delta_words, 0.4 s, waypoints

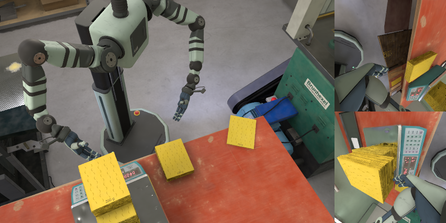R -282 1001 494, 92 -13 -38, 12 99 -6, 81, tips 13 -22 97, 18 100 98, 3 101 99, -11 101 96. L 56 1276 862, -46 -19 -87, 10 -98 16, 81, tips 13 19 99, 17 -96 101, 3 -98 101, -11 -98 98. Camera 1352, 0 83 56, 100 0 0

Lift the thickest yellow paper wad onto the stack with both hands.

R right 14 near 26 tipaway 0t499500500i500501499m500499501r500500500 L right 0t501500500i501498498m500500500r500500500
